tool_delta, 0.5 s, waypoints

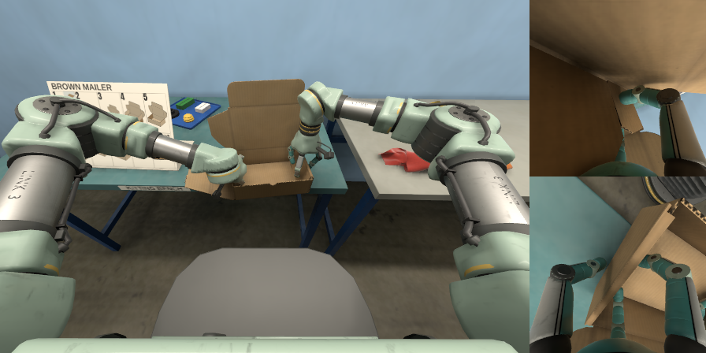R 131 444 456, 0 100 0, -99 -1 -10, 55, tips 0 -28 146, 32 20 147, -35 21 147. L -107 464 456, -3 75 66, -100 0 -4, 0, tips 0 11 132, 3 -4 132, -7 -4 131. Base. Head 0 47. Camera 487, 0 73 68, 100 0 0

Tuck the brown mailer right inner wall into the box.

R499496505500500500475t500510500i494495500m507495499 L509502509499502500514t500482486i479514475m523513477 B500500500
